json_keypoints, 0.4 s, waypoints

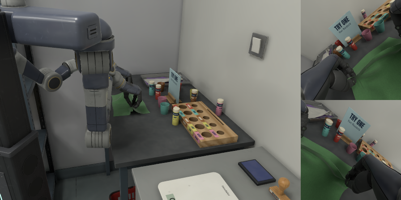R 437 -218 913, 10 -6 -99, 57 -82 11, 0, tips 15 33 124, 21 45 124, 4 45 124, -12 47 122, -28 49 109. L 604 -116 913, 0 -13 -99, -43 90 -12, 0, tips 15 -37 124, 20 -52 125, 4 -52 125, -13 -47 121, -28 -49 109. Base. Camera -564 -559 1451, 87 22 -44, 26 -96 3
{"right": {"points": [424.8, -211.1, 1032.3, 431.4, -209.8, 912.1, 442.7, -226.1, 914.2], "thumb": [15.2, 33.3, 124.3], "index": [20.6, 45.5, 123.9], "middle": [4.1, 44.8, 124.0], "ring": [-12.4, 46.9, 121.6], "little": [-28.1, 49.3, 109.4]}, "left": {"points": [603.7, -100.2, 1031.5, 599.9, -106.8, 911.3, 608.4, -124.8, 913.7], "thumb": [15.5, -37.5, 123.7], "index": [20.5, -52.3, 125.4], "middle": [4.3, -51.7, 125.1], "ring": [-12.6, -47.1, 121.5], "little": [-27.6, -48.8, 109.2]}, "base": [0.0, 0.0, 0.000]}

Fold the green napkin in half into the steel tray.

{"right": {"points": [421.3, -207.0, 1059.9, 431.6, -209.8, 940.0, 442.9, -226.1, 943.0], "thumb": [16.1, 44.6, 121.1], "index": [20.0, 40.8, 122.4], "middle": [4.2, 43.7, 123.4], "ring": [-12.4, 47.4, 121.5], "little": [-27.9, 50.0, 109.4]}, "left": {"points": [601.7, -95.0, 1059.8, 599.5, -106.6, 939.9, 608.2, -124.3, 943.2], "thumb": [15.8, -47.3, 120.6], "index": [20.4, -45.5, 123.1], "middle": [3.8, -49.3, 124.1], "ring": [-12.6, -47.0, 121.5]}}
